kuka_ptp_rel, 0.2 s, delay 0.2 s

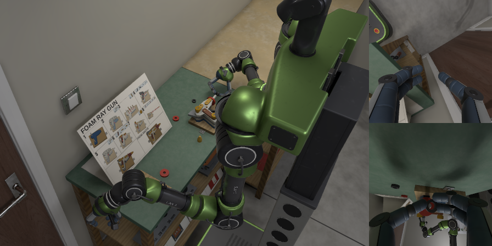R joints 52 19 70 66 -103 138, 441 -427 41, -7 77 -64, -96 -22 -16, 11, tips 0 -14 129, 12 12 129, -12 16 130. L joints 32 -8 131 -14 -71 -156, 420 457 137, 23 11 -97, 55 80 22, 30, tips 0 24 146, 12 -24 146, -12 -23 146. Torso joints 668. Base. Camera -106 829 1281, 34 -59 -73, -85 -53 3

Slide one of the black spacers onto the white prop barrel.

R: PTP_REL {A1 -0.08, A2 0.00, A3 0.09, A4 0.02, A5 0.04, A6 0.11}
R: GRIP(0.0)
R: SET_index({index_x 0.0, index_y -0.9, index_z -0.1})
R: SET_middle({middle_x 0.0, middle_y -1.1, middle_z -0.1})
L: GRIP(30.5)
